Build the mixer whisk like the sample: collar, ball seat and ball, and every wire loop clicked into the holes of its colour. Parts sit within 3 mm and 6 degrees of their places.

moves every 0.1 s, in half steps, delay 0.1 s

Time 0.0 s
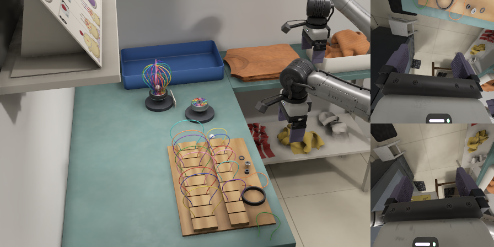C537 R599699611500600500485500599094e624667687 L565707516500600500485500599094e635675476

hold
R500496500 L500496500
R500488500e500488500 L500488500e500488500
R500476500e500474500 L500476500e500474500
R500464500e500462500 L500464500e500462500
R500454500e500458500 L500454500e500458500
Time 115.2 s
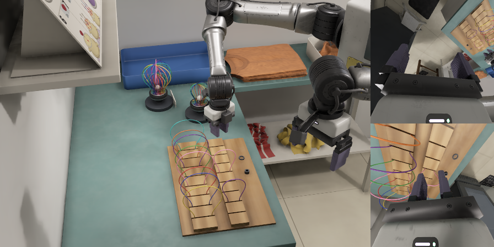C537 R517748565500600500577500563027e520668639 L562662438500600500440500580094e642632444

R514504434500462500500
R514504437500462500500
R514506437500462500500
R512504436497460500500
R512504436497460500500
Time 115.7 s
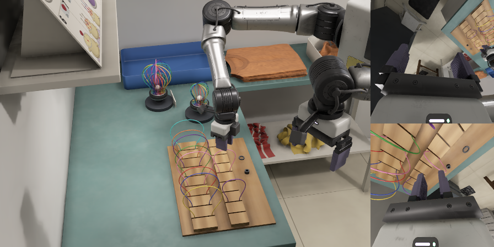C537 R521749548500600501551499586027e517668622 L562662438500600500439500580094e642632444

R514504437500460500500
R514504437500462500500
R514504434500462500500e504502435
R512504436500462500500e507502435
R514504437500462500500e508502437
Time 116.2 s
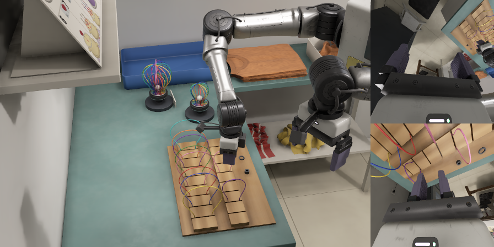C537 R524750532500600500517500599027e517670605 L562662438500600500439500580094e642632444

R514504440500464500500
R510508451500470500500
R508514464500478500500
R506528479499486501500
R504536489499492501500
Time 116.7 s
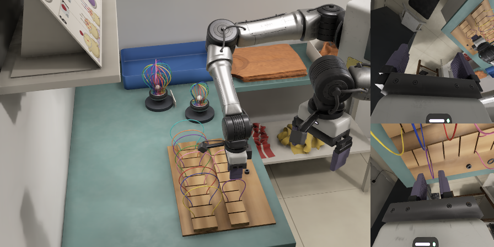C537 R527752518500600501488499599027e519672591 L562662438500600500440500580094e642632444

R500528497
R499510499
hold
hold
R499500501500500500486
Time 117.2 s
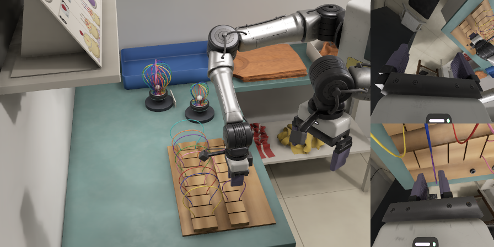C537 R527757516500600500485500599027e520675589 L562662438500600500440500580094e642632444

R496502501500500500473
hold
hold
hold
hold
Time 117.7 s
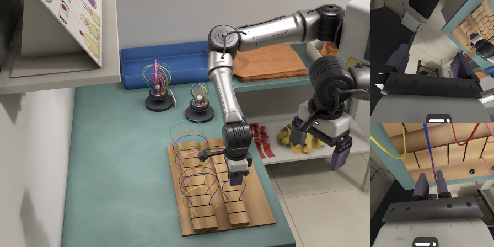C537 R527758516500600500484500599016e520675589 L562662438500600500439500580094e642632444

hold
hold
hold
R500496500
R500474500
R500446500
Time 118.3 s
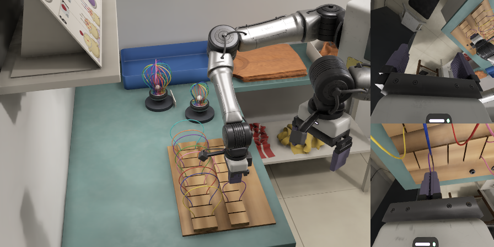C537 R527757516500600500484500599001e520675589 L562662438500600500439500580094e642632444

R498414504500502500500
R498396510500506500500
R496388517500510500500
R496392525501512499500e498432540
R492396539501520499500
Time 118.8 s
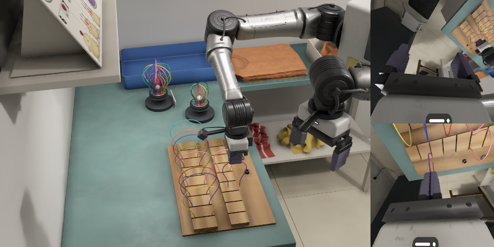C537 R526736518499600500488500599001e518663595 L562662438500600500439500580094e642632444

R488404550500526500500
R488422562500532500500
R487440567500536500500
R486460571501538499500
R484476576501538499500
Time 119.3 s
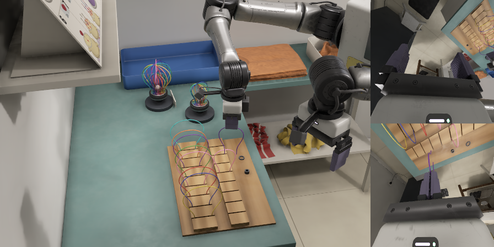C537 R524713532499600499513501599001e518650612 L562662438500600500439500580094e642632444

R484490576500538500500
R484498576500540500500e508500573
R486502574500540500500e511502573
R484504573500538500500e514504573
R486506574501538499500
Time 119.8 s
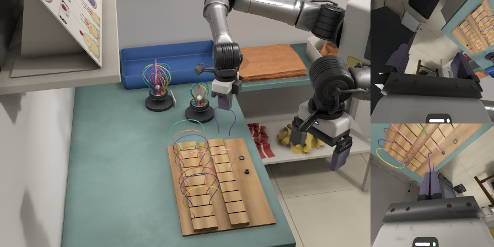C537 R520710551500600499547501588001e520650632 L562662438500600500439500580094e642632444

R486504574501540499500
R486506574500540500500
R486506574500538500500
R484504576500538500500
R483504574500538500500
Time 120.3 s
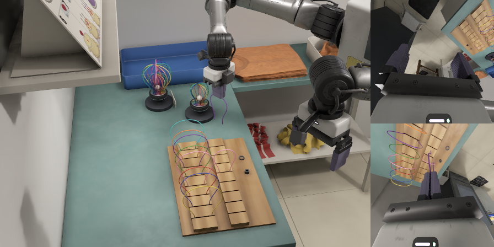C537 R516711571500600500574500567001e525654651 L562662438500600500439500580094e642632444

R486506574501538499500
R486506574501540499500
R486506574500540500500
R484504576501540501500
R486504574501538501500
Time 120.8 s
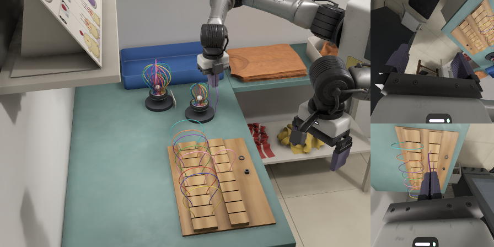C537 R512713590500600499593500537001e534661669 L562662438500600500439500580094e642632444

R484504573500538500500
R484506576500538500500
R484506576500538500500
R486506574501538499500
R484506573501540499500
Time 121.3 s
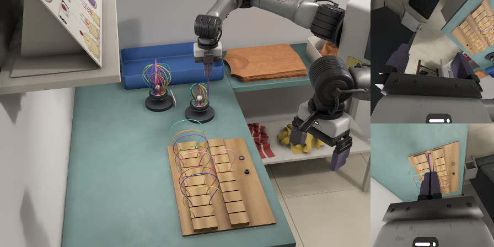C537 R508714610500600499600500502001e546668683 L562662438500600500439500580094e642632444

R484504573501540501500
R486504574501540501500e545530532
R486506574500538500500e539530526
R486506574500538500500e540532524
R484504573500538500500
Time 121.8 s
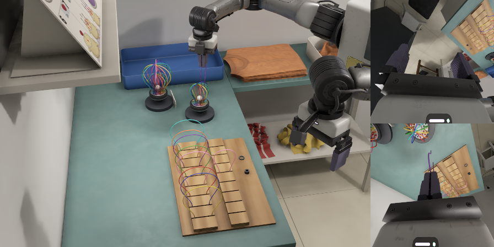C537 R504715629500600500594500467001e557676691 L562662438500600500439500580094e642632444

R486506569500536500500
R489506557501530499500
R493502541501522501500
R494500521
hold
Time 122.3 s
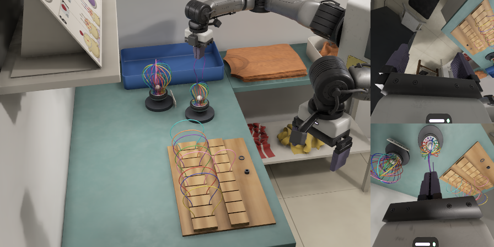C537 R501716645500600500581500441001e564680695 L562662438500600500439500580094e642631444

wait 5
R501500499
hold
hold
hold
R500526500
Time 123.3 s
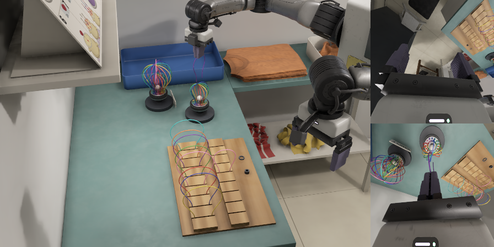C537 R501716646500600500580500441001e565681696 L562662438500600500439500580094e642631444

R500554500
R501582501e505506503
R500592500e500506500
R501590501
R500572500500500500500
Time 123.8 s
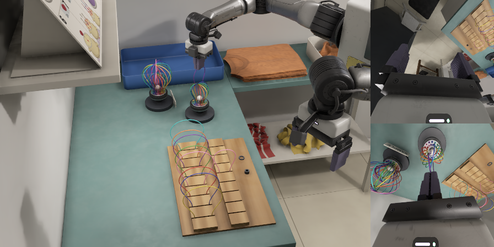C537 R501731646500600500580500440001e565681696 L562662438500600500439500580094e642632444

R500550500
R500534500e493484498
R500524500e493484498
R501520499e492486497
R501520499
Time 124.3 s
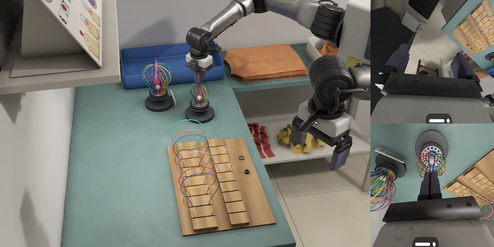C537 R501745646500600500580500440001e563678695 L562662438500600500439500580094e642632444

R503518500
R504518499
hold
R504508499
R503500500
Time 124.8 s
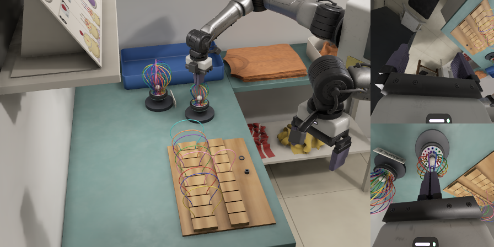C537 R500746646500600500580501440001e562677695 L562662438500600500440500580094e642632444

R501494501
R500490500
R499490501
hold
hold
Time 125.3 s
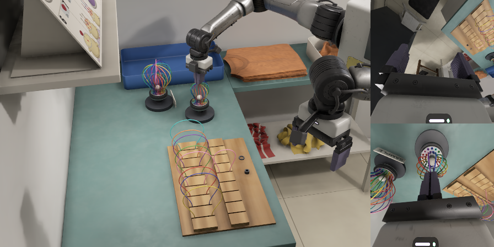C537 R501745646500600500580500440001e562677695 L562662438500600500439500580094e642632444

hold
R500502500
R500506500500500500512
hold
hold
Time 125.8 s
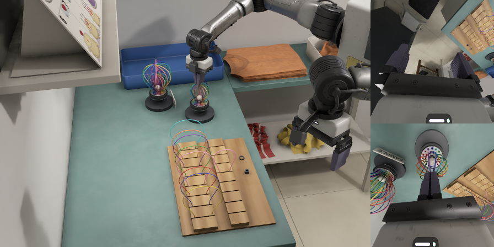C537 R501746646500600500580500440001e562677695 L562662438500600500439500580094e642632444

hold
R500500500
hold
R500498500
R500482497500498500500
R502468493500496500514
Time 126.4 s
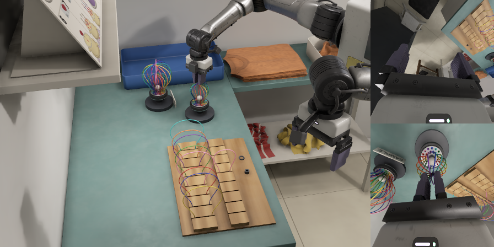C537 R500745646500600500580500441013e562677695 L562662438500600500439500580094e642632444

R504472486500490500500
R504486478500484500500
R508498464500474500500
R510504454500466500500
R510506448500462500500
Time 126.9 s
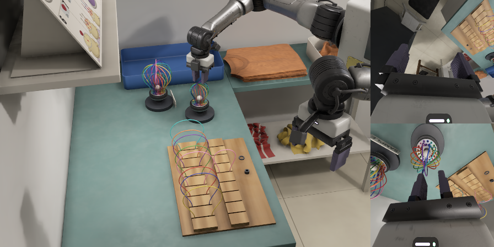C537 R502741640500600500588500453027e561676694 L562662438500600500439500580094e642632444

R512506447500462500500
R512506447500462500500
R513508448500462500500
R512508447500462500500
R512508447500462500500
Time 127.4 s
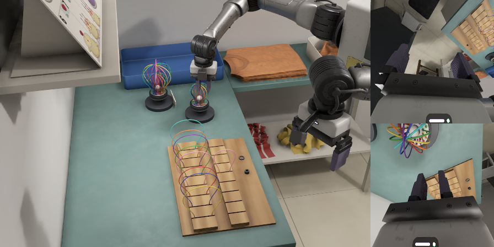C537 R505743626500600500599500486027e554674689 L562662438500600500439500580094e642632444

R512506447500462500500
R513506448499462499500
R512506447499462499500
R512508447500462500500
R512508447500464500500
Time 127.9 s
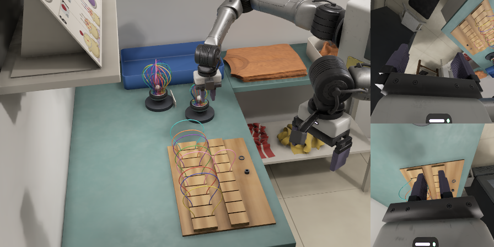C537 R508744612500600500598500521027e545671682 L562662438500600500439500580094e642632444

R512506447500462500500
R512506447500462500500
R512508447500462500500
R512508447500462500500
R512506447500462500500
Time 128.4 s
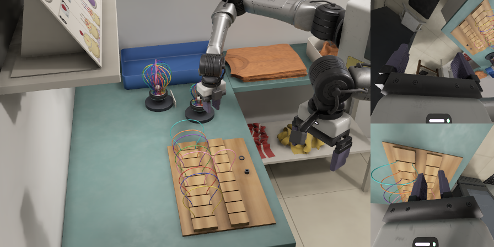C537 R511747598500600500585500553027e536670672 L562662438500600500439500580094e642632444

R512506447500462500500
R512506447500464500500e472494453
R512506447500462500500e473494452
R512506447500462500500e473494452
R513508448499462499500e476496452
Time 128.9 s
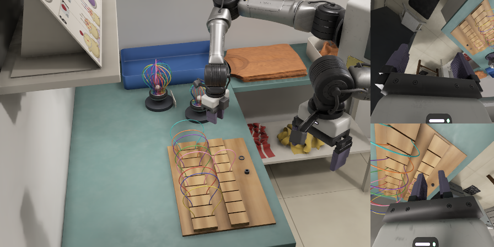C537 R514748584500600500562500579027e528669659 L562662438500600500439500580094e642632444

R513508448499462499500e476498449
R510508448500462500500e478498445
R512506447500462500500
R512506447500462500500
R512506447500462500500
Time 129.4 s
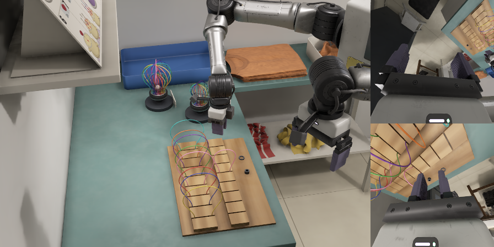C537 R518750571500600500531500595027e522668646 L562662438500600500439500580094e642632444

R512508447500464500500
R513508448500464500500
R512506450500462500500
R510506451500464500500
R510506459500472500500
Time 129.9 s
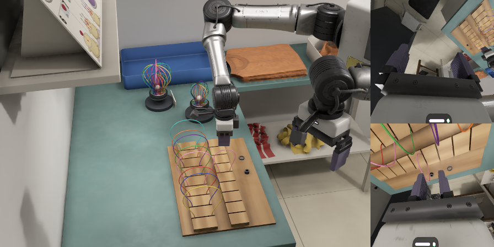C537 R521752557500600500498500600027e518669631 L562662438500600500439500580094e642632444

R506508471500480500500
R504518486500488500500
R500526494e498506486
R500522500
hold
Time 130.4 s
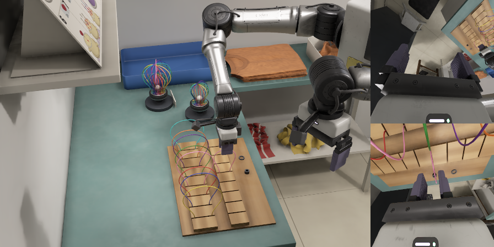C537 R522756552500600501485499599027e517671624 L562662438500600500439500580094e642632444

R500500500
hold
R500500500500498500473
hold
R500500500
hold
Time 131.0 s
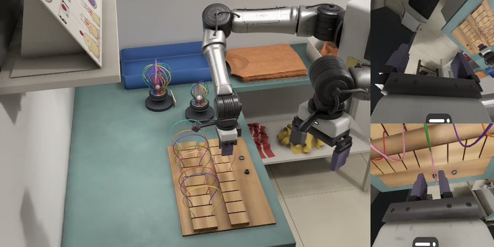C537 R522757552500600501484499599027e517671623 L562662438500600500439500580094e642632444

hold
hold
hold
hold
R500496500
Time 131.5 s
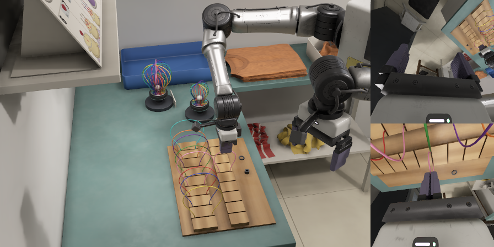C537 R522757552500600501484499599002e517671623 L562662438500600500439500580094e642632444

R500474500
R500444500499502501500
R498414504499504501500
R497396508500506500500
R496388517501508499500e509444535
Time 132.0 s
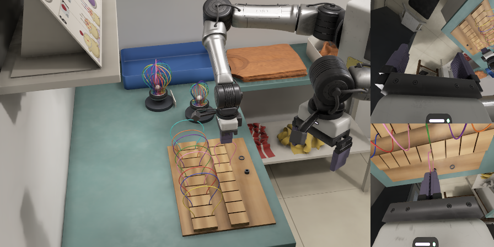C537 R522743552499600500486500599001e517666626 L562662438500600500439500580094e642632444

R494388524501514499500
R492394534500522500500
R492406545500528500500
R490424555499532499500
R485442561500536497500
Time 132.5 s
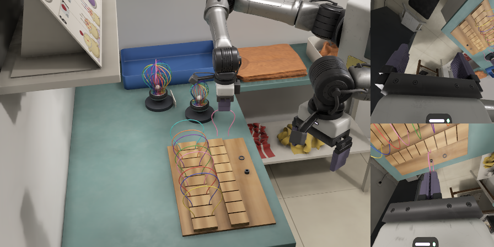C537 R520716561499600500504500600001e521655639 L562662438500600500439500580094e642631444

R485464564501538499500
R485478567501540501500
R486490566500540500500e529508563
R486500566500540500500
R485504564501540499500
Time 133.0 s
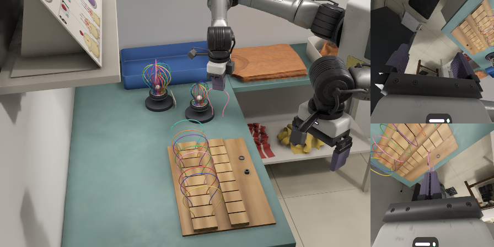C537 R516709578500600499538501593001e528655657 L562662438500600500439500580094e642631444

R485506567501540499500
R485506567500540500500
R486506566501538501500
R485506564501538501500
R485506564500540500500
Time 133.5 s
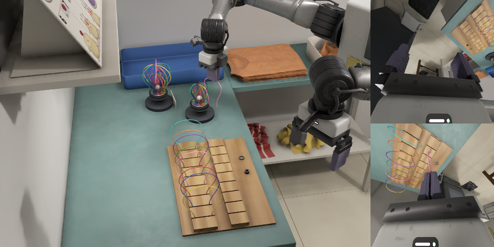C537 R512710595500600500568500573001e536661671 L562662438500600500439500580094e642632444

R485506567500540500500
R486504566500538500500
R486504566500540500500
R486506566500540500500
R485506567501540499500
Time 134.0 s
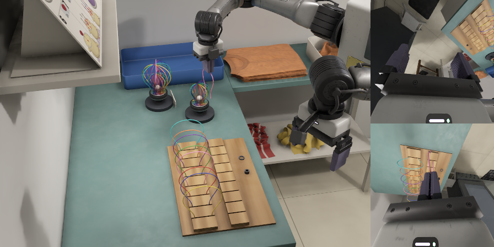C537 R508712612500600499590500544001e546668683 L562662438500600500439500580094e642632444

R485506564500538500500
R485506564501540501500e538532525
R486506566501540501500e535530525
R485504564500538500500e531522520
R485506567501538499500e530518519
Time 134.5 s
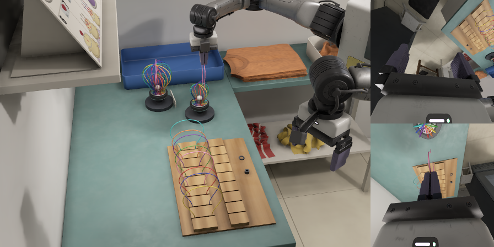C537 R504713629500600500600500510001e556675691 L562662438500600500439500580094e642632444

R486506566500538500500e532524518
R488506562500538500500
R487504549500530500500
R491504535500522500500
R496502520501512501500
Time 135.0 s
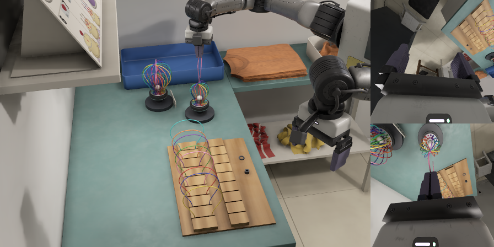C537 R501714644500600499598500479001e563680695 L562662438500600500439500580094e642632444

hold
hold
hold
R499526499
R500556497
